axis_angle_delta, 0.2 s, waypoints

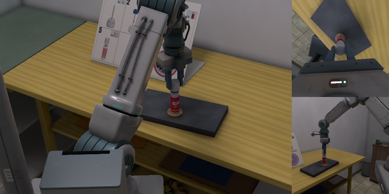R 576 -176 152, 0 0 -100, 50 -86 0, 33. Base. Camera -708 -140 993, 82 4 -57, 1 -100 -5

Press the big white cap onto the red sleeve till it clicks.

position: 0.0 0.0 -0.6; gripper: 2.3
base: 0.0 0.0 0.0
